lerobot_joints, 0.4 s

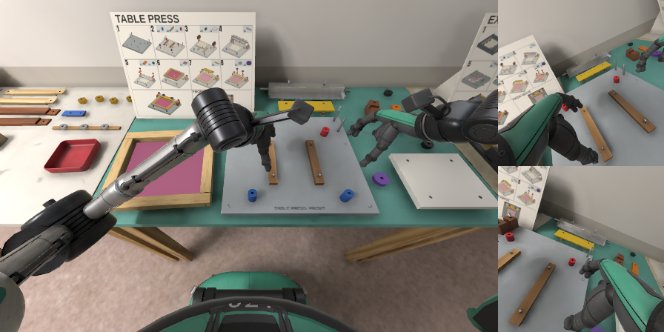R joints 30 97 -31 130 69 -42 58, 449 -278 93, 1 29 -96, 100 -7 -1, 85, tips 15 -3 124, 23 97 125, 6 96 125, -10 40 66, -22 39 60. L joints 48 23 -53 127 23 -93 68, 430 -47 103, 1 -32 -95, -100 9 -4, 85, tips 15 4 125, 24 -97 126, 6 -97 126, -10 -40 66, -21 -39 60. Torso joints 221. Base. Head 0 46. Camera 143 0 440, 57 0 -82, 0 -100 0
{"right_j1.pos": 29.6, "right_j2.pos": 97.0, "right_j3.pos": -31.2, "right_j4.pos": 130.4, "right_j5.pos": 69.3, "right_j6.pos": -42.0, "right_j7.pos": 57.7, "right_grip.pos": 89, "right_thumb_x.pos": 14.7, "right_thumb_y.pos": -3.4, "right_thumb_z.pos": 124.1, "right_index_x.pos": 23.5, "right_index_y.pos": 96.7, "right_index_z.pos": 125.1, "right_middle_x.pos": 6.2, "right_middle_y.pos": 96.4, "right_middle_z.pos": 124.9, "right_ring_x.pos": -9.8, "right_ring_y.pos": 39.9, "right_ring_z.pos": 66.0, "right_little_x.pos": -21.6, "right_little_y.pos": 39.4, "right_little_z.pos": 59.6, "left_j1.pos": 48.3, "left_j2.pos": 22.5, "left_j3.pos": -52.9, "left_j4.pos": 127.0, "left_j5.pos": 23.3, "left_j6.pos": -92.8, "left_j7.pos": 68.3, "left_grip.pos": 89, "left_thumb_x.pos": 14.8, "left_thumb_y.pos": 3.5, "left_thumb_z.pos": 124.7, "left_index_x.pos": 23.6, "left_index_y.pos": -97.1, "left_index_z.pos": 125.7, "left_middle_x.pos": 6.0, "left_middle_y.pos": -96.9, "left_middle_z.pos": 125.8, "left_ring_x.pos": -9.7, "left_ring_y.pos": -40.4, "left_ring_z.pos": 65.8, "left_little_x.pos": -21.4, "left_little_y.pos": -39.2, "left_little_z.pos": 59.6, "t1.pos": 221.4, "forward.pos": 0.0, "left.pos": 0.0, "turn_left.pos": 0.0, "pan.pos": 0.1, "tilt.pos": 46.3}

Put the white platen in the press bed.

{"right_j1.pos": 34.9, "right_j2.pos": 112.6, "right_j3.pos": -44.8, "right_j4.pos": 128.3, "right_j5.pos": 91.3, "right_j6.pos": -24.7, "right_j7.pos": 39.9, "right_grip.pos": 88, "right_thumb_x.pos": 14.2, "right_thumb_y.pos": -3.1, "right_thumb_z.pos": 124.1, "right_index_x.pos": 23.5, "right_index_y.pos": 96.9, "right_index_z.pos": 125.1, "right_middle_x.pos": 6.2, "right_middle_y.pos": 96.2, "right_middle_z.pos": 124.9, "right_ring_x.pos": -9.8, "right_ring_y.pos": 40.0, "right_ring_z.pos": 66.1, "right_little_x.pos": -21.4, "right_little_y.pos": 39.5, "right_little_z.pos": 59.3, "left_j1.pos": 51.1, "left_j2.pos": 11.7, "left_j3.pos": -59.8, "left_j4.pos": 119.9, "left_j5.pos": 15.7, "left_j6.pos": -98.8, "left_j7.pos": 82.0, "left_grip.pos": 89, "left_thumb_x.pos": 14.8, "left_thumb_y.pos": 3.1, "left_thumb_z.pos": 124.7, "left_index_x.pos": 23.6, "left_index_y.pos": -97.2, "left_index_z.pos": 125.7, "left_middle_x.pos": 6.0, "left_middle_y.pos": -97.0, "left_middle_z.pos": 125.8, "left_ring_x.pos": -9.7, "left_ring_y.pos": -40.5, "left_ring_z.pos": 65.6, "left_little_x.pos": -20.7, "left_little_y.pos": -39.1, "left_little_z.pos": 59.7, "t1.pos": 220.8, "forward.pos": 0.0, "left.pos": 0.1, "turn_left.pos": 0.0, "pan.pos": 0.1, "tilt.pos": 46.2}
